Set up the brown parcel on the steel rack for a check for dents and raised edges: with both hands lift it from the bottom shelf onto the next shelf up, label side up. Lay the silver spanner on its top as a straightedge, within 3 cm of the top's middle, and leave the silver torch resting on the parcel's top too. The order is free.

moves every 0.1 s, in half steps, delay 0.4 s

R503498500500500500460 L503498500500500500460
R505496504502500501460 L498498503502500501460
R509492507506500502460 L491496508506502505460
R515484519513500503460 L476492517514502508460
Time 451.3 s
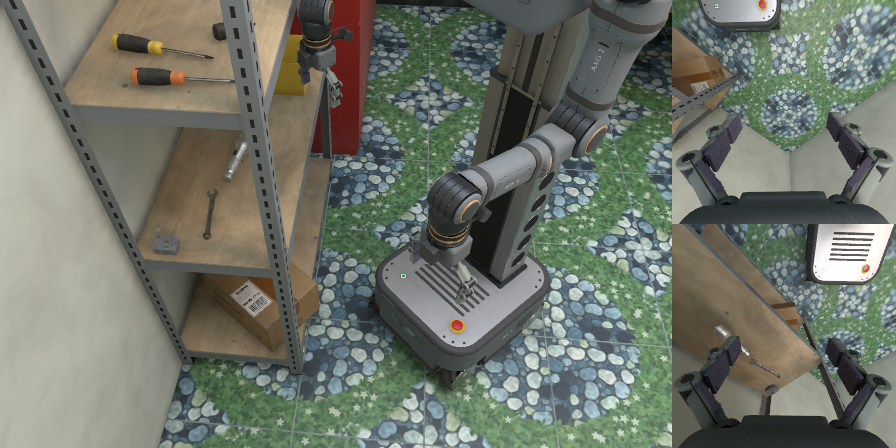C551 R484734538500600500563500422106e509637604 L541735402500600500563500422106e604687452

R519476530523500503460 L459488526523504513464
R521466544531500506469 L443484537531506516500
R519458553538500509500 L432480546538508519500
R516452558540502511500 L428476550541508522500
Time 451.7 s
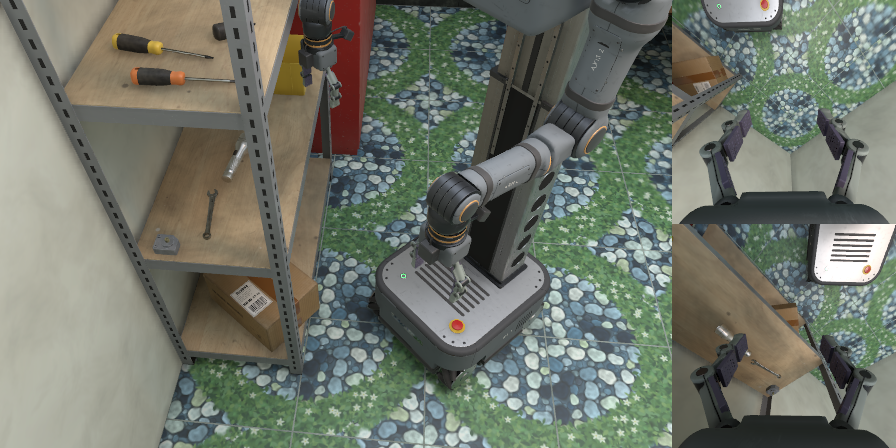C551 R485734539499600502563502422088e509636604 L540734403499600502562502422080e603687452

R513452555537502511500 L425474553543508523500
R512458547533502510500 L425472553543508523500
R510468536524502508500 L425470553543508523500
R508480522515502504500 L428468553543506523500
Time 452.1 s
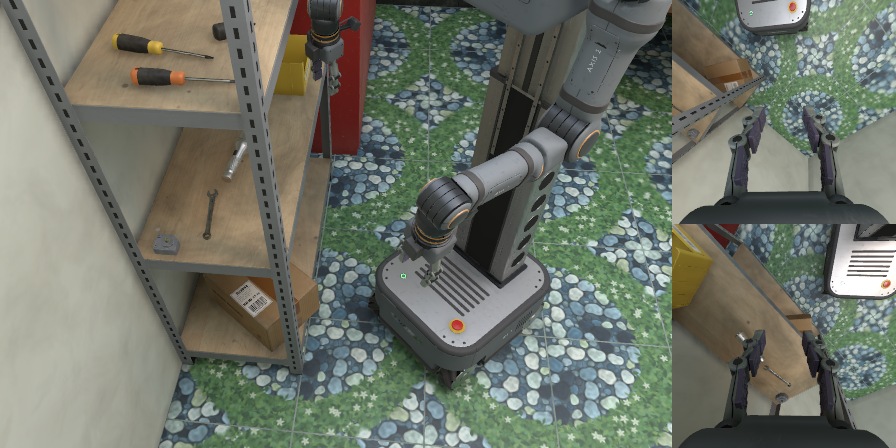C551 R487729546496598519562518424050e505632603 L530732409490598520558522422051e599686448

R505488514 L430466554543506523500
L431466553543506523500
L431464553543506523500
L433462554543506526500
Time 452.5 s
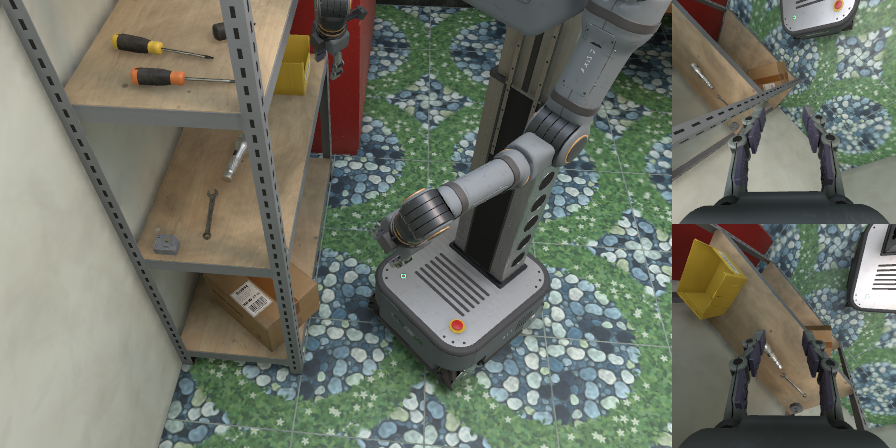C551 R489723553490593536560534427050e504630603 L517728418480588543550547428051e592684444

L434460555543504526500
L437460555543504523500
L437458555543504523500
L439458556543504523500
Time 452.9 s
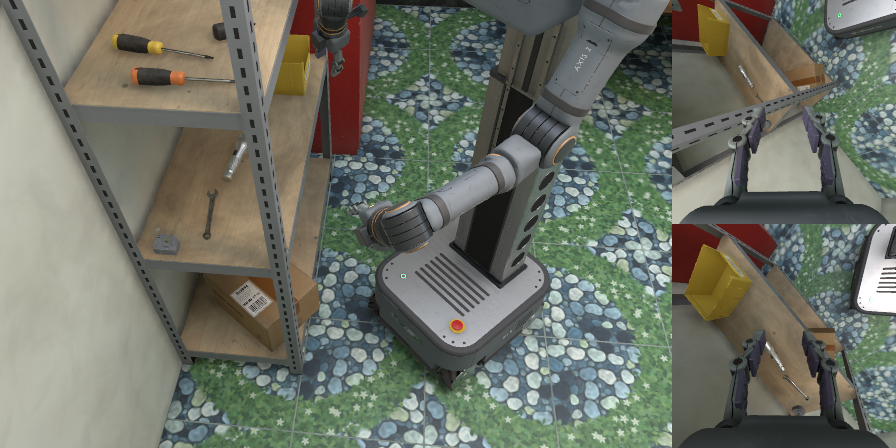C551 R489722554490592538560536428050e503629603 L504722427472571564540569440051e586682441

L439456556543502523500
L441454556543502523500
L443450557543500523500
L446450557540500524500
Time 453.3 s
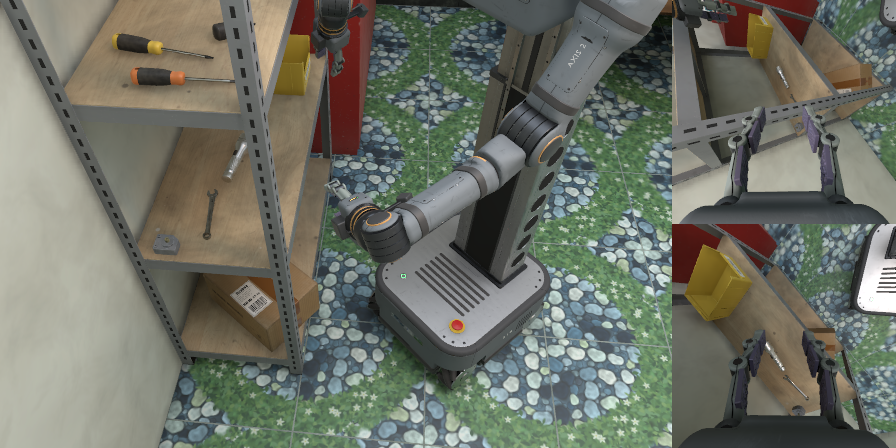C551 R489722554490592538560536428050e503629603 L493716436466549580528587459051e579678438

L453452554537500521500
L463460545531500516500
L475470532521498512500
L486482517512498507500
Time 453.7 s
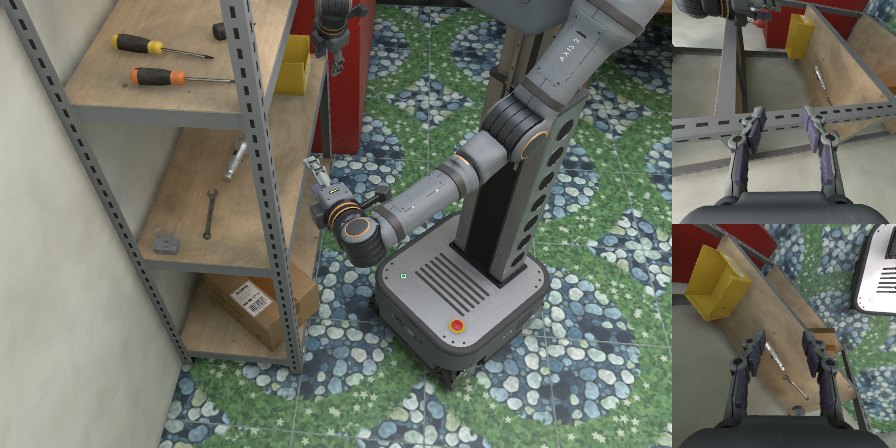C551 R489722554490592538560536428050e503629603 L483708446462523590515597482051e571674437

L495490509
hold
hold
hold
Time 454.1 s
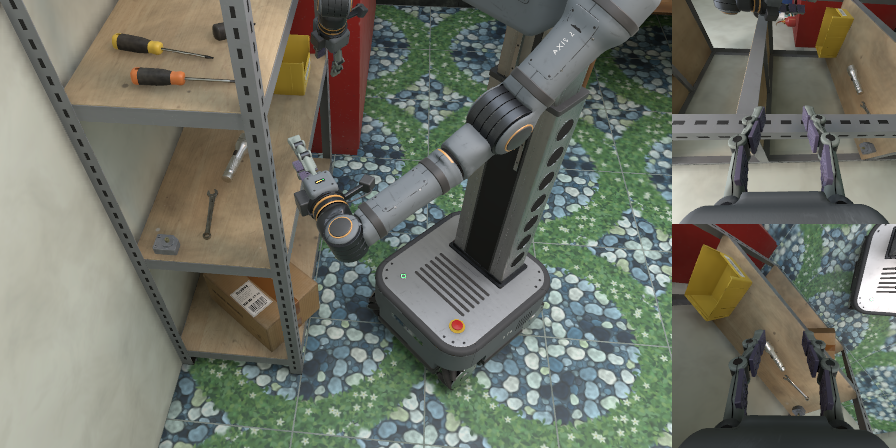C551 R489722554490592538560536428050e503629603 L476702453460504592506600499051e564669437

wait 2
R504496501 L506496499
L507494501
hold
R504496501
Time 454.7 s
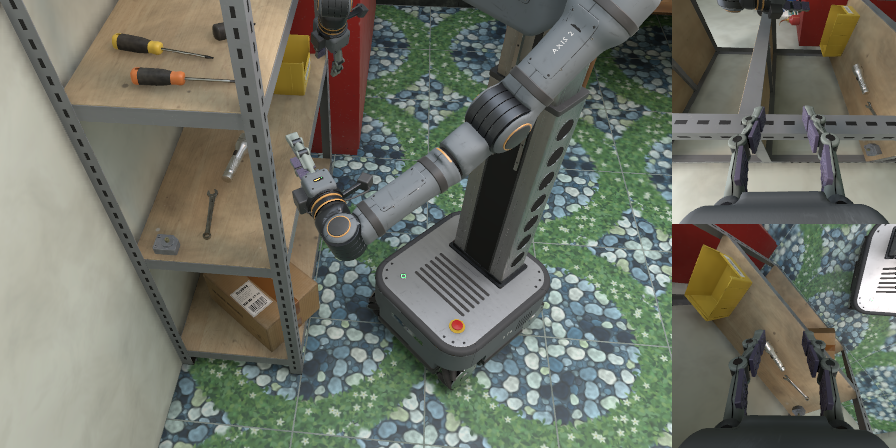C551 R489722554491592538560536428050e503629603 L475702454460502592505600500051e564668437

hold
hold
hold
L504498498
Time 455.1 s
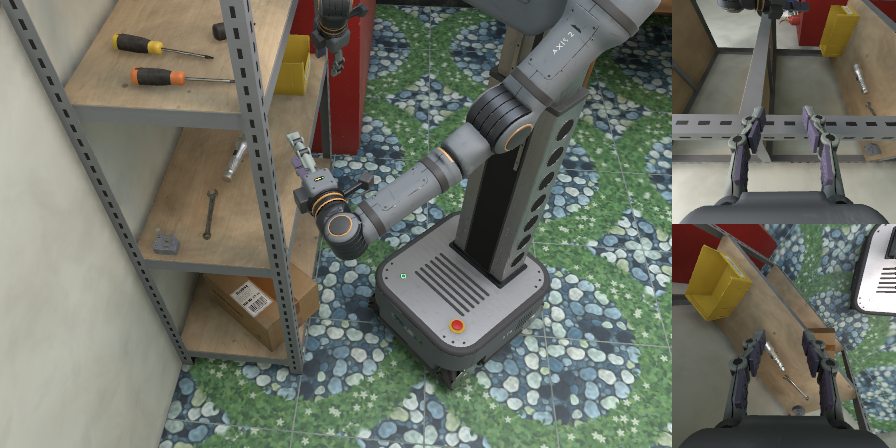C551 R489722554490592538559536428050e502628602 L476701454460502592505600500051e564669438

R503504500e506512502 L504502498e494500495
R503512500e508520503 L504512498e495508496
R503522500e506532502 L503522500e495520496
R503532500e502538501 L504534501e497532498
R503544500e514558505 L503544500e495540496
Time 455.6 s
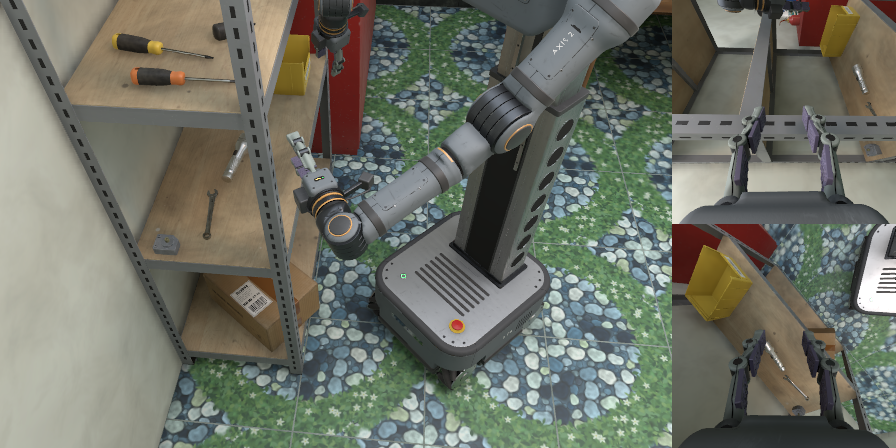C551 R489722554490592538559536428050e501627602 L476701454460502592505600500051e564669438

R503554500e539590512 L503554500e494544495
R503562500e568620517 L503562500e490542490
R503558500e550602511 L504558501e493544492
R503554502e528578504 L504552501e494546495
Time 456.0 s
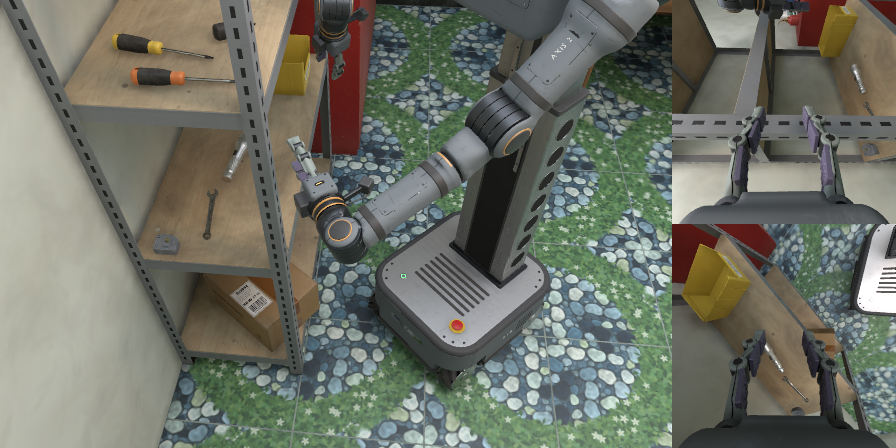C551 R489725554491592538560536428050e502631602 L476705453460502592505600500051e564672438

R502550501e512562501 L503548500500500500500e495546496
R501548498e497550500 L503546500e498548499
R501548498e500552500 L503548500e497550498
R503546500e494546498 L503548500e498550499
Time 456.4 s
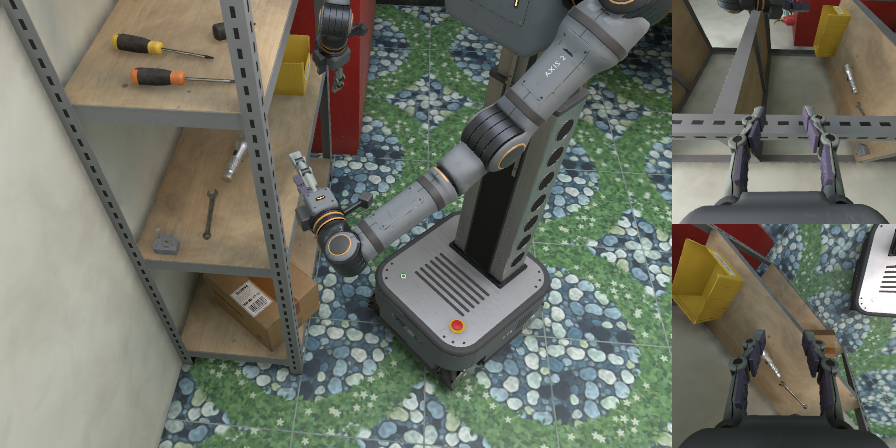C551 R489735554491592538559535428050e509648604 L476715454460502592505600500051e563680437

R504550501e504558501 L504550501e497548498
R504548501e503554500 L503548500e497548498
R503548500e500554500 L503548500e498550499
R501546498e490544497 L503546500e500552500
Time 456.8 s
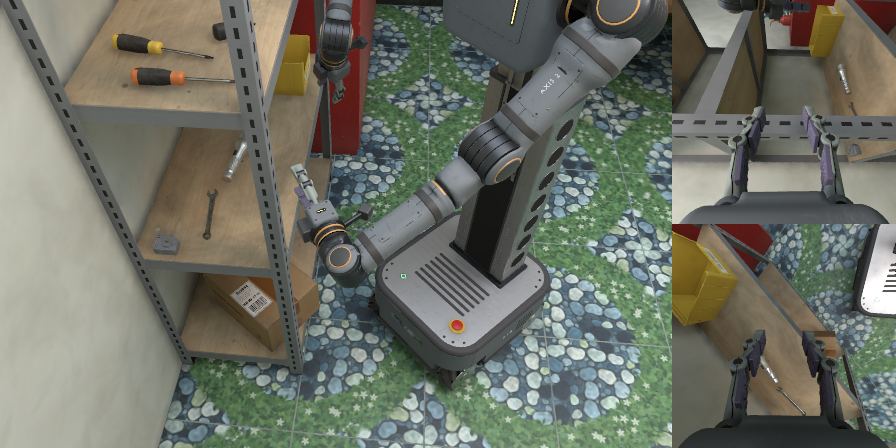C551 R489744554490592538560536428050e510657605 L476724453460502592505600500051e563688437

R501550498e498552499 L503550500e498552499
R503550500e494548498 L504550501e500552500
R502552501e504558501 L503550500e497550498
R502548501e497550500 L503548500e498550499
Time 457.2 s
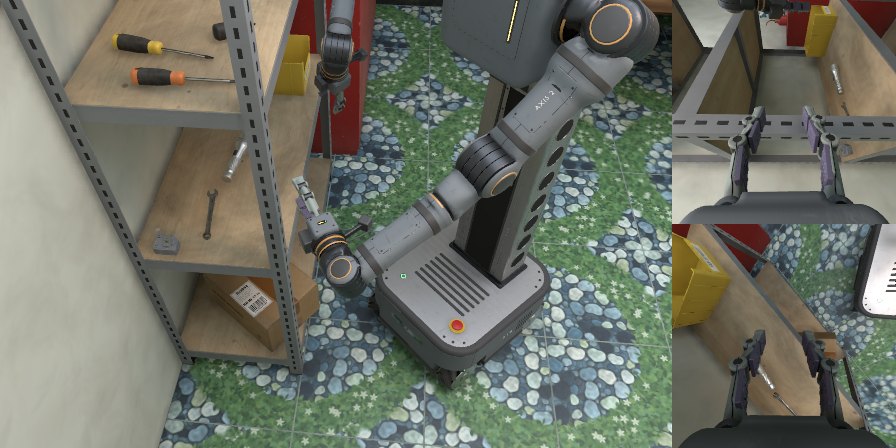C551 R489753554490592538559536428050e511666605 L476732454460502592505600500051e563697436

R503550500e504558501 L503550500e497548498
R503550500e503556500 L503550500e498550499
R503550500e503556500 L503550500e498550499
R502550501e498550499 L503548500e498550499
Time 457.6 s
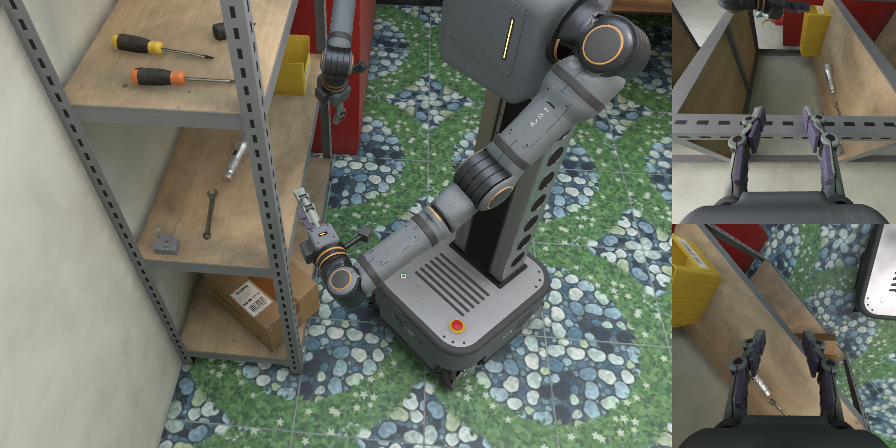C551 R489762554490592538560536428050e510674604 L476741454460502592505600500051e563706437

R502550501e503554500 L503550502e498550499
R503548500e496546499 L503548502e500550500
R503548500e498550499 L503548502e498550499
R503546500e494546498 L503546500e498550499
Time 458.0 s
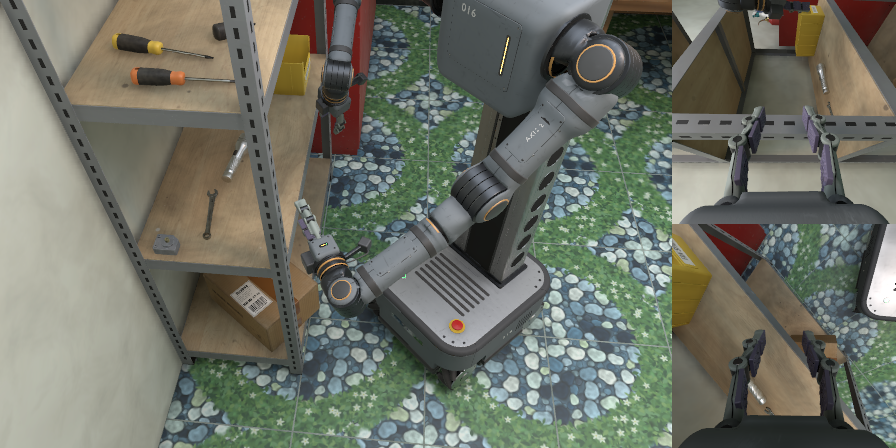C551 R489770554490592538560536428050e510684605 L476750453460502592505600500051e563715436

R503548500e497550500 L503548500e498550499
R503544500e478532496 L503544500e500554500
R502538501e435490482 L503538500e504558505
R502528501e438482482 L503526500e504546505
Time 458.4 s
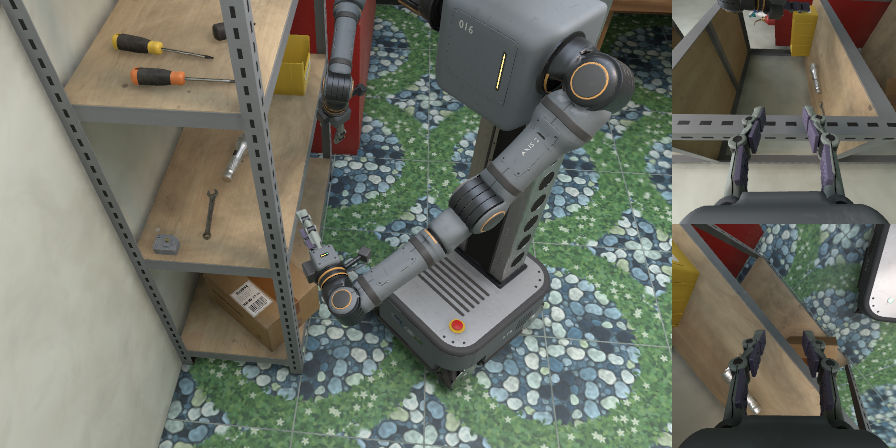C551 R489779554490592538560536428050e510692605 L476759454460502592505600500051e563724437

Re460488486 L503516500e502528501
R503506500
hold
hold
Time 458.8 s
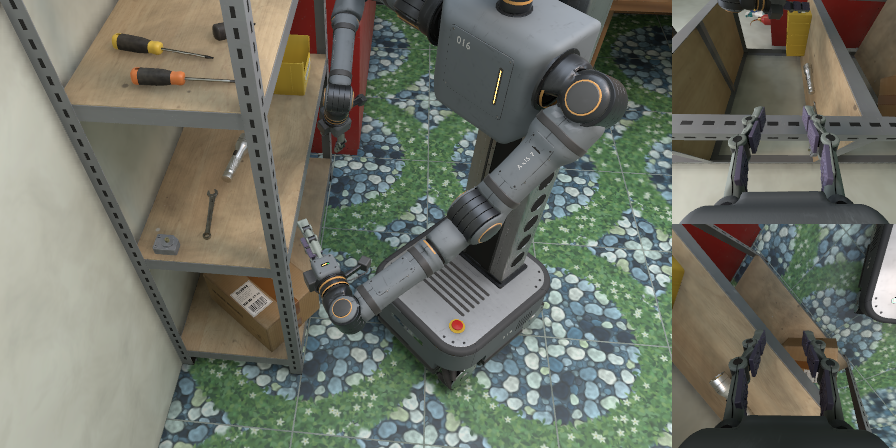C551 R489787554490592538559536428050e506697604 L476767454460502592505600500051e564733437

hold
hold
R500500500e500504500 L503500500
R502506501e500510500 L503506500e497506498
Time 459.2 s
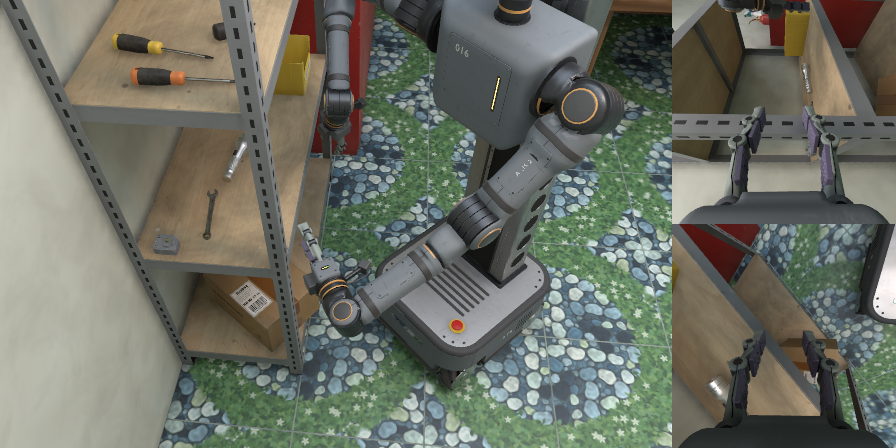C551 R490789554490592538559536428050e501695602 L476769454460502592505600500051e564737438

R502516501e500520500 L503516500e497516498
R502526501e500530500 L503528500e497526498
R503538500e502542501 L503538500e498538499
R501548498e518566506 L502548501e497544498
R501558498e549602515 L502558501e494546495
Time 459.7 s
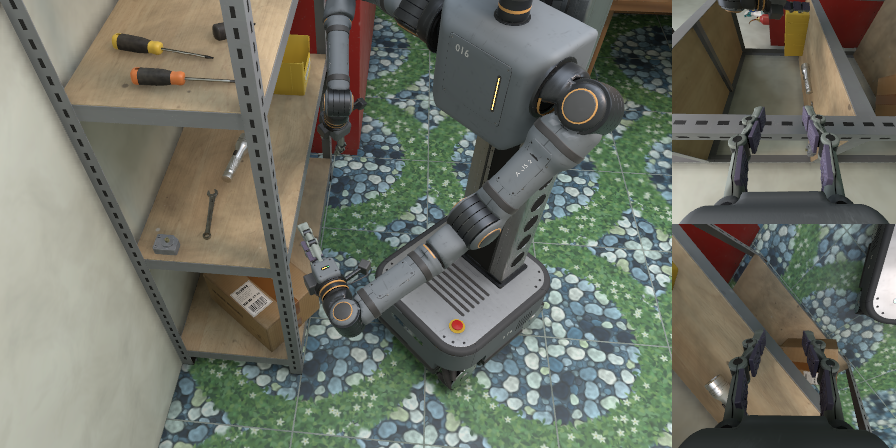C551 R489790554490592538560536428050e501696602 L476769454460502592505600500051e564737438

R500564500e566620516 L502562501e492544491
R503560500e545598510 L503558500e493546492
R503554500e518570504 L503554500e496548495
R503550500e502554501 L501550498e498550499
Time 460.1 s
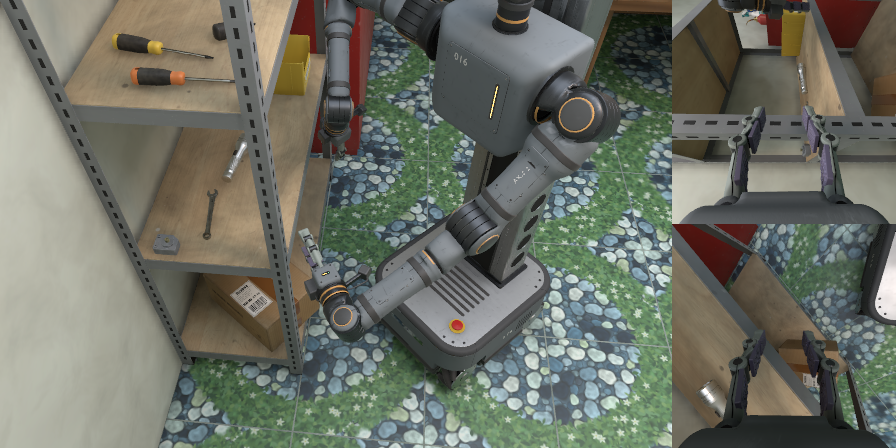C551 R489796554491592538560536428050e502703602 L476776454460502592505600500051e564743437

R502550501e503556500 L503552500e498552499
R502548501e500552500 L503548500e498552499
R502550501e509560502 L503550500e497548498
R501548498e504556501 L503548500e497548498
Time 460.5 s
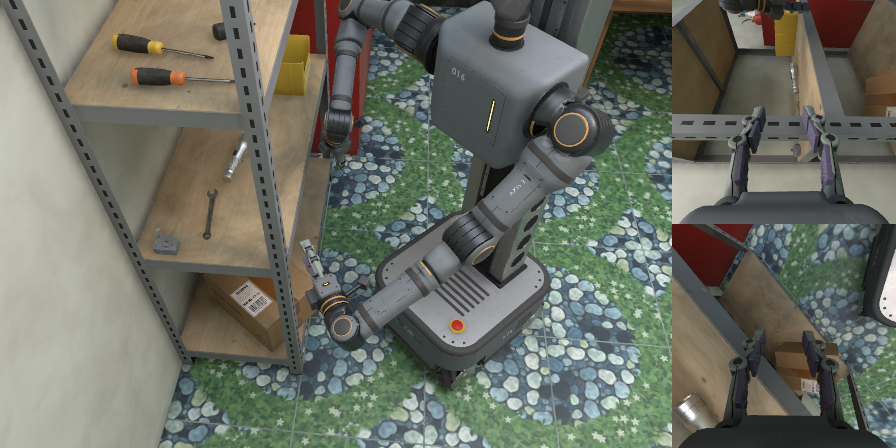C551 R489806554491592538560536428050e510719604 L476786454460502592505600500051e563751437

R501548498e502554501 L503548500e498550499
R503548500e493546499 L502548501e500552500
R502550501e500552500 L502550501e498552499
R502550501e500552500 L502550501e498550499
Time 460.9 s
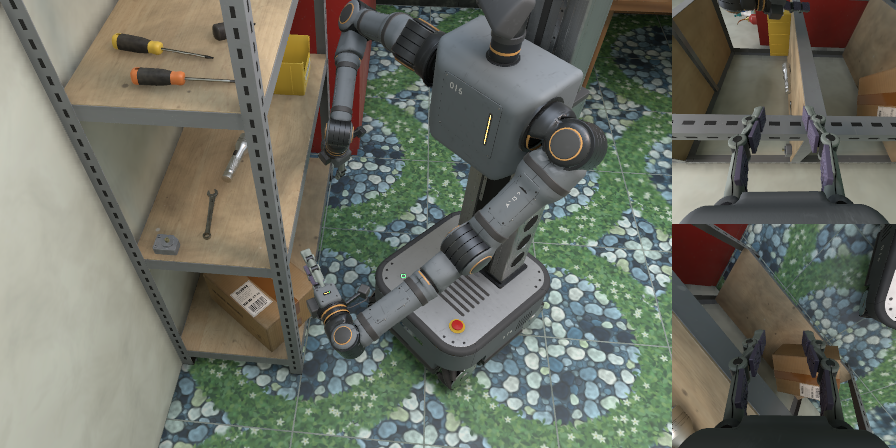C551 R489815554490592538560536428050e510728605 L476795454460502592505600500051e563759437

R502548501e498550499 L503548500e498550499
R503546500e493544499 L503546500e498550499
R503548500e500552500 L503548500e498550499
R501550498e507560501 L503550500e497548498
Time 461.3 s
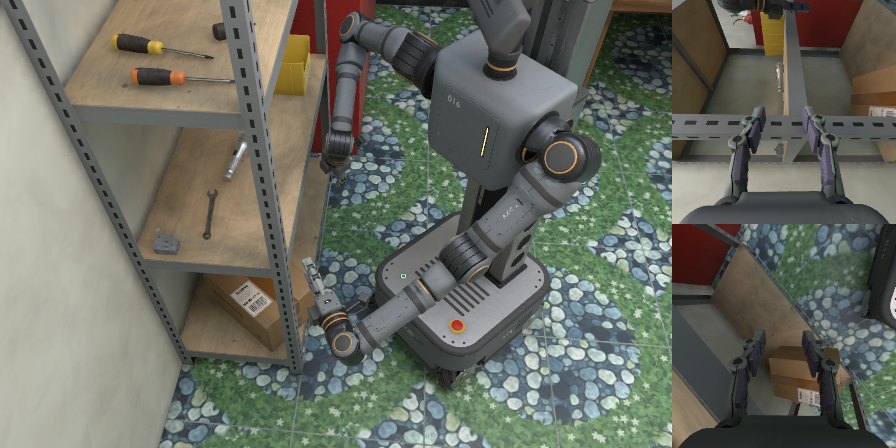C551 R489824554490592538560536428050e510737605 L476804454460502592505600500051e563768437

R500548500e500552500 L503548500e498550499
R500548500e498550499 L500548500e498550499
R502550501e500552500 L502550501e498550499
R503550500e497550500 L502548501e498552499
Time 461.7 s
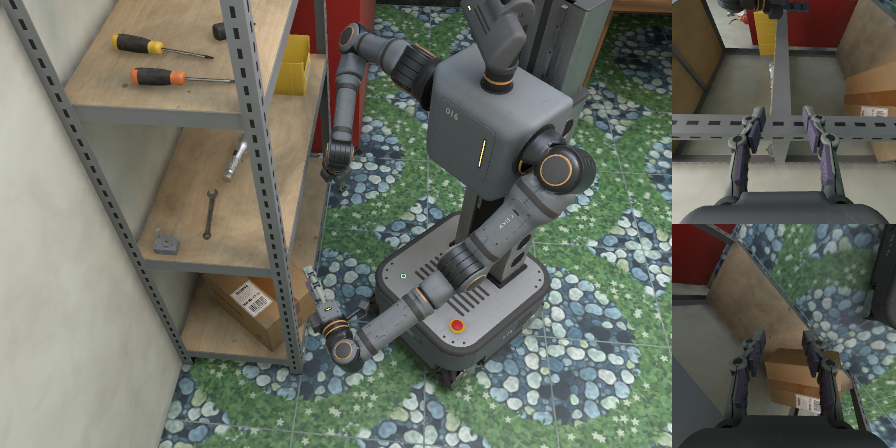C551 R490832554490592538560536428050e510745605 L476812454460502592505600500051e563777437

R502550501e500554500 L503550500e498552499
R500550500e500552500 L503550500e498552499
R500548500e498552499 L503550500e498550499
R500546500e493546499 L500546500e500550500
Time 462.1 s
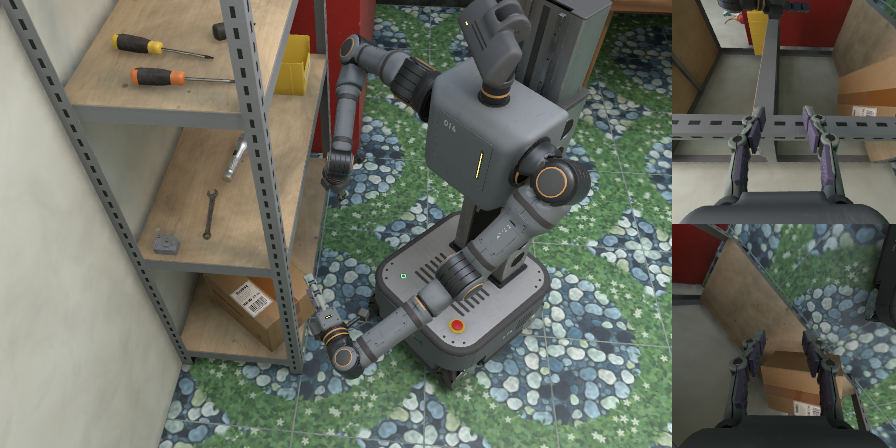C551 R489841554490592538560536428050e510754605 L476821454460502592505600500051e563785436

R503542500e467520494 L500540500e502554504
R503534500e434482481 L502532501e505556506
R502522501e442480483 L503522500e504540505
Re467486490 Le502520501
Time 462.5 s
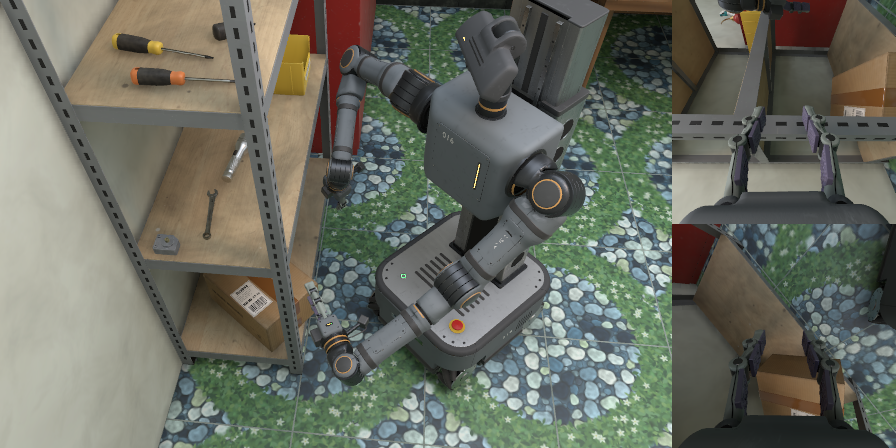C551 R489850554491592538560536428050e510763605 L476830454460502592505600500051e563794437

Re492498497
Re500500500
Re502502501
Re502502501
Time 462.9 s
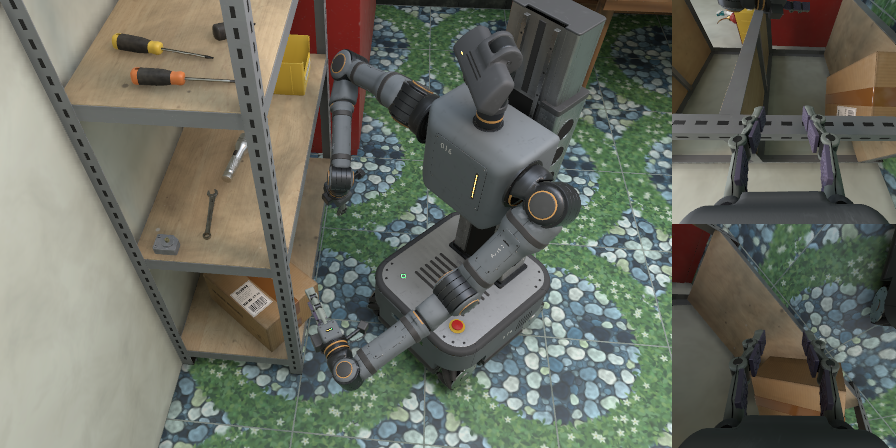C551 R490857554490592538560536428050e502764603 L476836454460502592505600500051e564803437

Re500502500
hold
R500500500e500504500 L502500501
R500506500e500510500 L502506501e498508499
R502516501e502520501 L502516501e498516499
R502528501e500530500 L502528501e498528499
R503538500e500542500 L501538498e498538499
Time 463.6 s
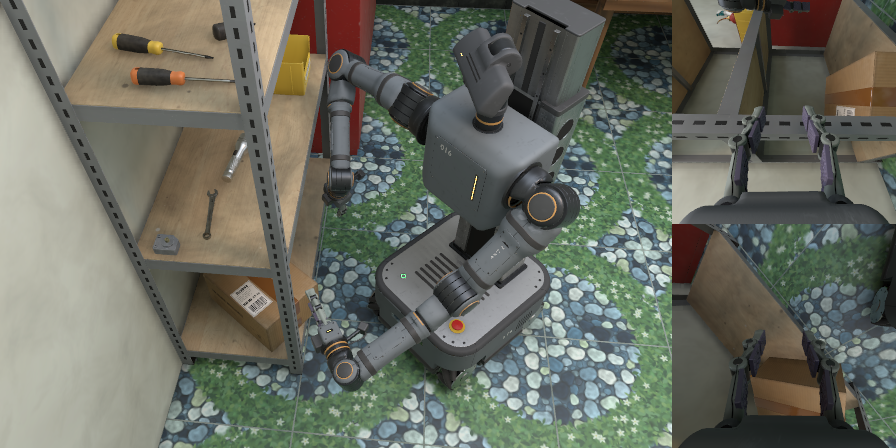C551 R490857554490592538560536428050e501763602 L476837453460502592505600500051e564804438

R501548498e514562505 L501548498e497546498
R501558498e545598514 L501558498e495546494
R500564500e565618518 L502564501e493546492
R500560500e545598510 L502558501e495548494
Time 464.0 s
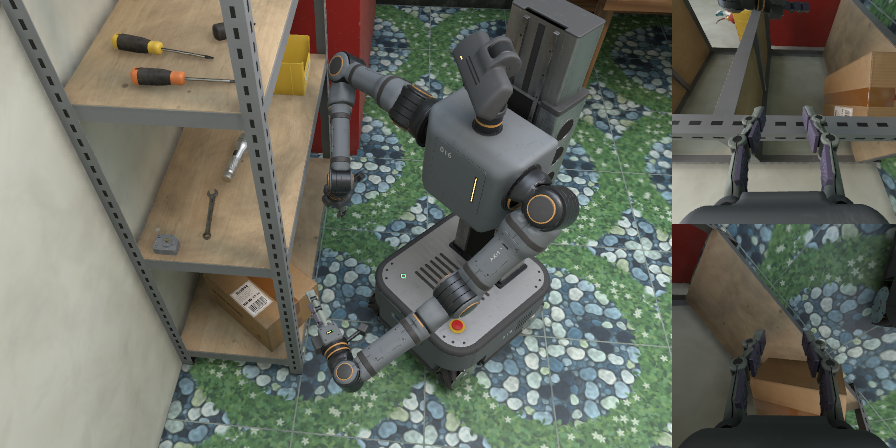C551 R489860554490592538560536428050e501766602 L476839454460502592505600500051e564806438

R502556501e532584505 L502556501e495548496
R502550501e507558501 L501550498e498550499
R502550501e504558501 L501552498e498550499
R500548500e493544499 L501548498e500552500
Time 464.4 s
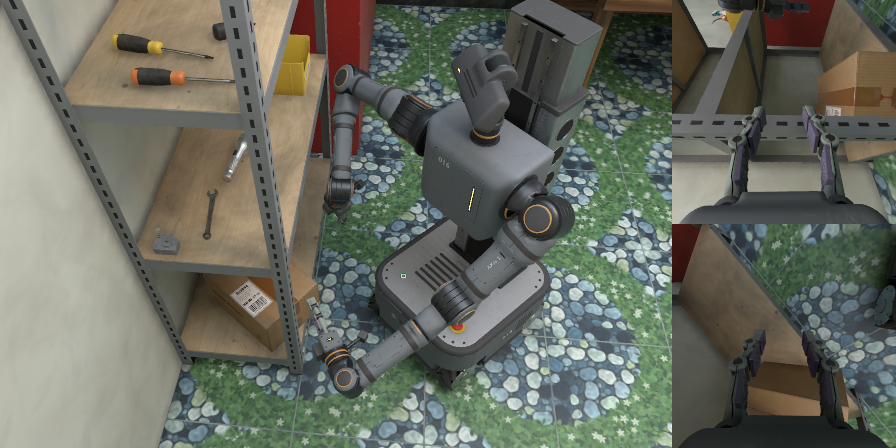C551 R489869554491592538559535428050e507780604 L476849454460502592505600500051e563814437

R501550498e503554500 L502550501e498550499
R501548498e500552500 L502548501e500550500
R503548500e500552500 L502548501e500550500
R500546500e493544499 L500546500e500552500
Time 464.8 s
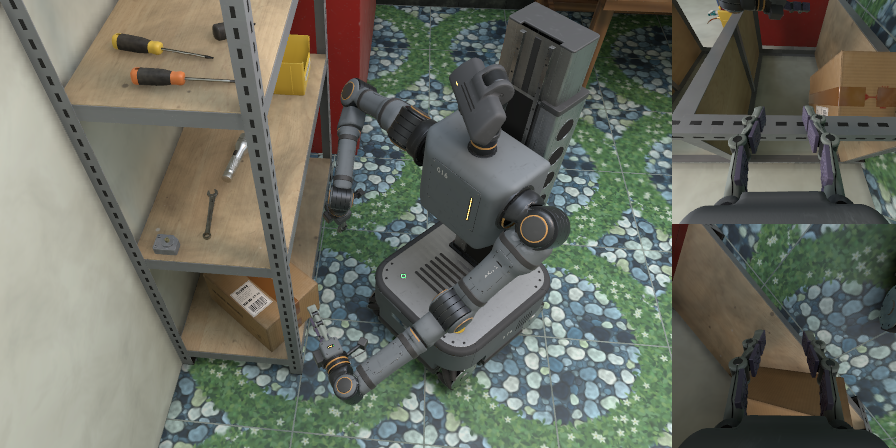C551 R489879554490592538560536428050e510792605 L476858454460502592505600500051e563823436

R500550500e503556500 L501550498e498550499
R500550500e500552500 L502550501e498552499
R500552500e509562502 L503552500e497550498
R502550501e502552501 L502550501e498550499
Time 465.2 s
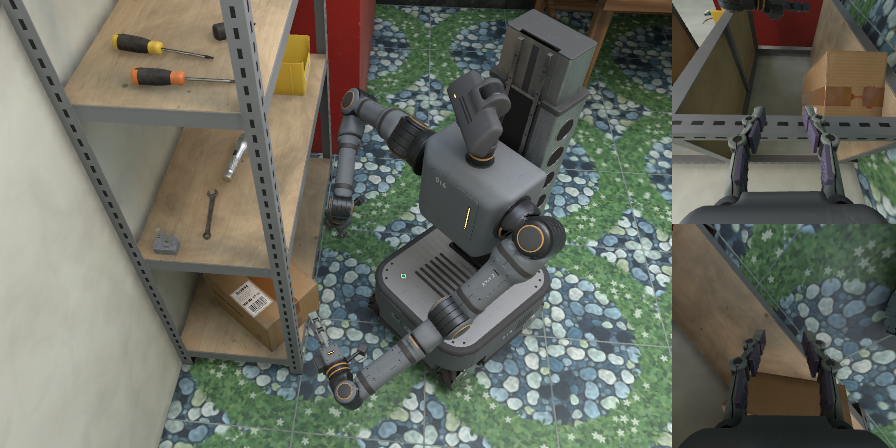C551 R490887554490592538560536428050e510800605 L476867454460502592505600500051e563832437

R502548501e496548499 L500548500e500552500
R502548501e493546499 L500548500e500552500
R501548498e497550500 L500548500e500552500
R500550500e498552499 L503550500e500552500
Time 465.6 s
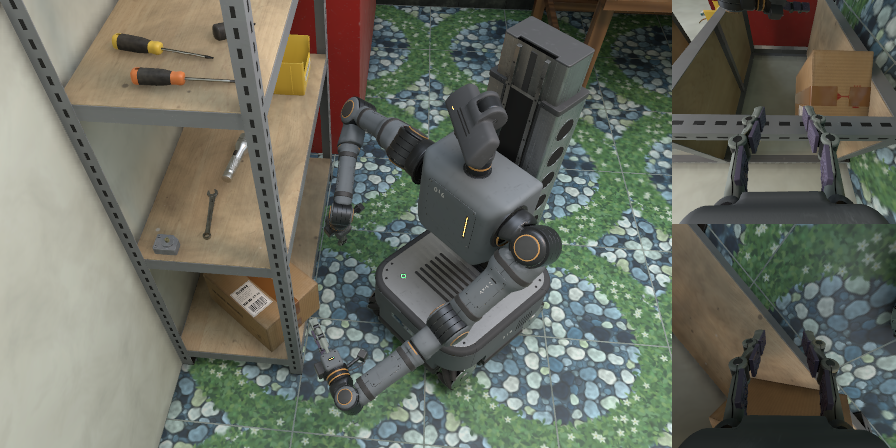C551 R489896554490592538560536428050e510809604 L476876454460502592505600500051e563840436

R500550500e507558501 L503550500e498550499
R500548500e503554500 L503548500e498550499
R500548500e500550500 L500548500e498550499
R500548500e493546499 L500548500e500552500
